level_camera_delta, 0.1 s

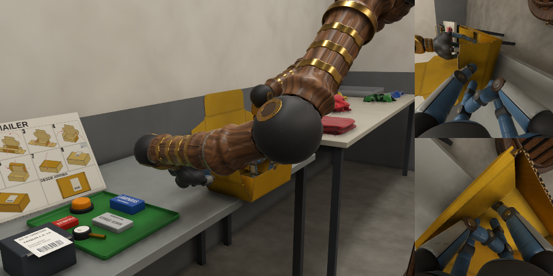R 187 445 1325, -1 100 -2, -60 -2 -80, 0, tips 0 34 124, 32 4 189, 0 34 190, -29 2 189. L 11 364 1078, 55 46 70, 48 51 -71, 0, tips 0 -32 127, 30 -4 189, -1 -37 191, -32 -3 190. Base. Camera 1255, -1 23 97, 100 2 0

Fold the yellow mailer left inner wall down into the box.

R501511501501500500500t500500498i500501500m500498500r497500501 L510485530516523535500t500498496i502499500m500505498r500500500 B500500500
